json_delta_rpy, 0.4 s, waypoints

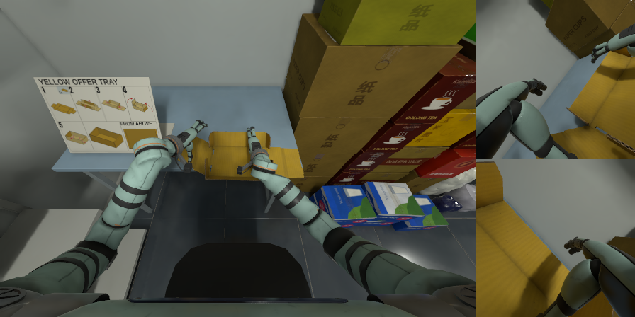R 565 -52 837, 55 6 -83, 83 8 56, 81, tips 9 -31 89, 18 110 90, 4 110 91. L 502 146 925, 37 -15 -92, -85 34 -40, 81, tips 13 31 89, 18 -111 89, 3 -111 91. Base. Head 0 49. Camera 125 2 1371, 57 0 -82, 0 -100 0

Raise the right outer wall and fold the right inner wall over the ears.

{"right": {"position": {"x": 1.8, "y": -3.5, "z": -8.6}, "rotation": {"roll": -0.2, "pitch": -2.0, "yaw": 0.2}, "thumb": {"thumb_x": 0.1, "thumb_y": -4.8, "thumb_z": -4.5}, "index": {"index_x": 0.0, "index_y": -0.2, "index_z": 0.3}, "middle": {"middle_x": -0.1, "middle_y": -0.3, "middle_z": 0.2}}, "left": {"position": {"x": 56.0, "y": -64.1, "z": -11.0}, "rotation": {"roll": 2.4, "pitch": 5.4, "yaw": -8.3}, "thumb": {"thumb_x": 0.0, "thumb_y": 0.1, "thumb_z": 0.0}, "middle": {"middle_x": 0.0, "middle_y": 1.1, "middle_z": 0.1}}, "base": {"forward": -0.3, "left": 0.0, "turn_left": 0.0}}
